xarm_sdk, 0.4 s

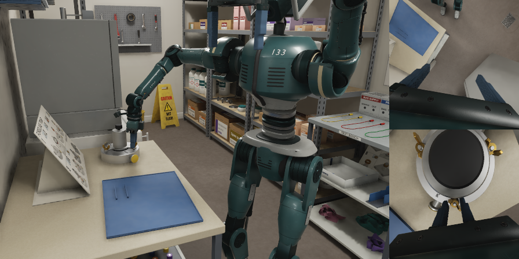R 284 -569 72, 5 -6 -100, -72 -69 1, 27. L 520 190 564, 0 0 -100, 0 100 0, 110. Base. Camera 1070 621 594, -67 -67 -31, -71 71 0
right.set_servo_cartesian([283.9, -569.0, 72.4, 179.5, -4.7, -46.3])
right.set_gripper_position(206)
left.set_servo_cartesian([520.2, 189.9, 563.7, 180.0, 0.1, -180.0])
left.set_gripper_position(850)
base.move(0.0, 0.0, 0.0)

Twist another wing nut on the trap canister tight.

right.set_servo_cartesian([282.9, -568.7, 75.6, 179.4, -4.8, -46.4])
left.set_servo_cartesian([520.1, 189.8, 563.8, 180.0, 0.1, -180.0])
base.move(0.1, 0.0, 0.0)
